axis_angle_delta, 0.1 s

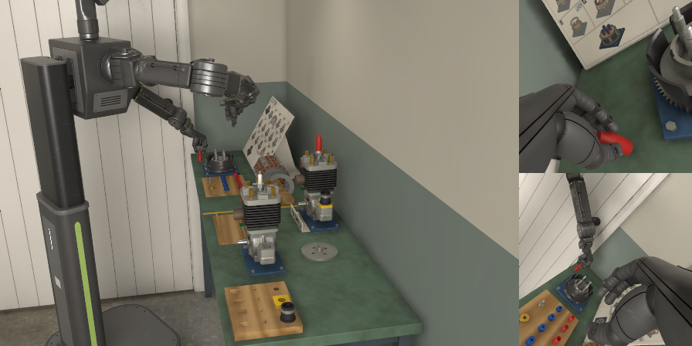R 446 -225 310, 11 29 -95, 36 88 31, 30, tips 13 18 104, 20 61 105, 5 61 105, -8 33 56, -18 33 50. L 613 240 50, 0 1 -100, -100 4 0, 12, tips 13 -25 104, 20 -48 105, 5 -53 105, -8 -34 52, -18 -33 47. Base. Camera -673 -1705 776, 61 72 -34, 76 -65 -2

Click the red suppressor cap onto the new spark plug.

right position: 0.0 0.0 0.0; gripper: 3.0; thumb: -0.1 0.0 0.0; index: 0.0 0.0 0.0; middle: 0.0 0.0 0.0; ring: 0.0 0.0 -0.1; little: 0.0 0.0 0.0
left position: 0.0 0.1 1.5; rotation: -0.93 0.35 -0.05 0.1; gripper: 0.0; thumb: 0.1 -1.0 -0.3; index: -0.1 0.6 -0.2; middle: -0.1 0.6 -0.2; ring: 0.0 0.0 -0.2; little: 0.0 0.0 -0.2
